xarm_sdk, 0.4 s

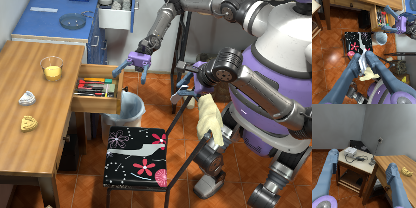R 523 -359 317, 91 41 -9, 41 -91 -8, 100. L 551 -88 447, -1 -62 -78, -51 -67 54, 6. Camera 1267 426 1155, -57 -49 -67, -70 71 8
right.set_servo_cartesian([522.8, -358.8, 316.5, -138.5, -83.4, -17.3])
right.set_gripper_position(846)
left.set_servo_cartesian([551.2, -87.9, 447.4, 145.4, -18.0, -25.0])
left.set_gripper_position(55)

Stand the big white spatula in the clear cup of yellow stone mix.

right.set_servo_cartesian([531.1, -452.6, 287.4, -145.7, -79.3, -26.5])
right.set_gripper_position(850)
left.set_servo_cartesian([551.1, -88.0, 447.6, 145.4, -18.0, -24.9])
left.set_gripper_position(0)
